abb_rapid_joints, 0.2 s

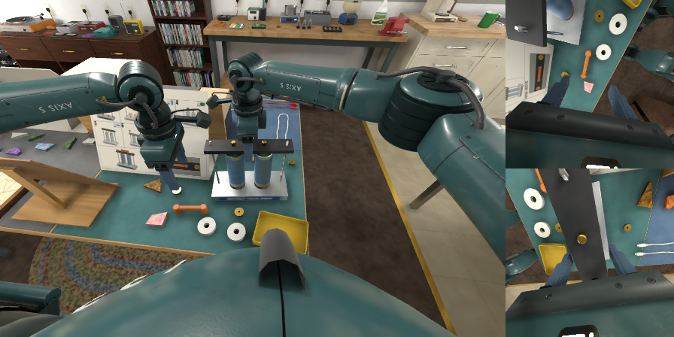R joints 90 -3 -96 60 -87 85 -34, 515 61 994, 0 -1 -100, 99 11 0, 68. L joints 91 56 -91 119 -90 90 -20, 393 215 1017, 0 1 -100, -99 -11 0, 72. Torso joints 451. Base. Head 6 49. Camera 107 8 1376, 66 7 -75, 10 -99 0
T_ROB_R: MoveAbsJ [90.4,-2.8,-95.9,59.9,-86.8,85.4,-33.9], vmax, fine, tool0;
T_ROB_R: g_MoveTo 67.6;
T_ROB_L: MoveAbsJ [90.5,55.8,-90.9,119.4,-90.4,89.6,-20.2], vmax, fine, tool0;
T_ROB_L: g_MoveTo 72.0;
Set_torso [451.3];
Set_base [0.0,0.0,0.0];
Set_head [5.8,48.8];

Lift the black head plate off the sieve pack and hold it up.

Set_base [-0.1,-0.1,0.0];
